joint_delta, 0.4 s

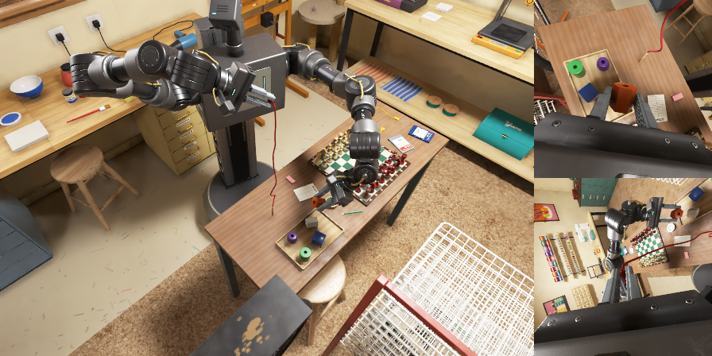R joints 145 36 -109 92 -25 49 -161, 503 -80 543, 16 82 -55, 4 -56 -83, 12. L joints 101 9 -104 51 -70 49 33, 627 51 150, -21 -55 -81, -95 31 4, 39. Torso joints 619. Base. Camera 1095 -356 1064, -56 25 -79, 43 90 -1

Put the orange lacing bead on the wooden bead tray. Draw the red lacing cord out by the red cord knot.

R528458438628433386466488 L550414338434510500514490 B500500500
